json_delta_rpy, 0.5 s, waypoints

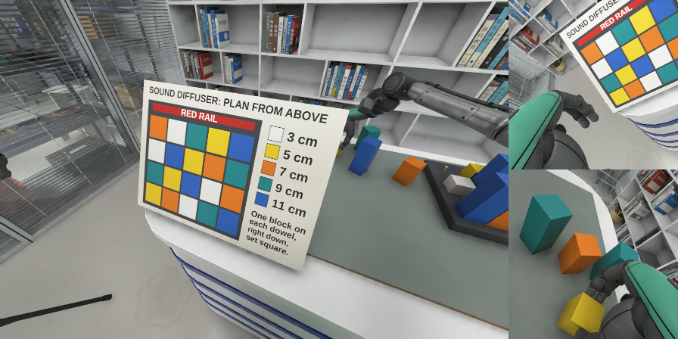R 755 -265 62, -1 0 -100, 81 59 -1, 39, tips 15 20 124, 24 74 126, 6 74 126, -10 40 66, -22 39 60. L 364 314 253, 0 -1 -100, -98 20 0, 62, tips 15 -8 124, 24 -86 125, 6 -86 125, -10 -40 66, -21 -39 60. Base. Head 0 22. Camera 243 0 391, 75 0 -66, 0 -100 0

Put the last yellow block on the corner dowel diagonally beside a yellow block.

{"right": {"position": {"x": -0.8, "y": 0.2, "z": 7.1}, "grip": 0.19, "thumb": {"thumb_x": 4.3, "thumb_y": 42.3, "thumb_z": -16.7}, "index": {"index_x": -2.3, "index_y": -22.4, "index_z": -6.7}, "middle": {"middle_x": -0.6, "middle_y": -22.5, "middle_z": -9.0}, "ring": {"ring_x": 0.1, "ring_y": -0.1, "ring_z": -5.4}, "little": {"little_x": 1.7, "little_y": 0.3, "little_z": -5.4}}, "left": {"position": {"x": -0.1, "y": -0.1, "z": 0.1}, "thumb": {"thumb_x": 0.0, "thumb_y": 0.1, "thumb_z": 0.0}, "index": {"index_x": 0.0, "index_y": -0.2, "index_z": 0.0}, "middle": {"middle_x": 0.0, "middle_y": -0.2, "middle_z": 0.0}, "ring": {"ring_x": -0.1, "ring_y": 0.0, "ring_z": -0.2}, "little": {"little_x": 0.5, "little_y": -0.1, "little_z": -0.3}}, "base": {"forward": 0.0, "left": 0.1, "turn_left": 0.0}}
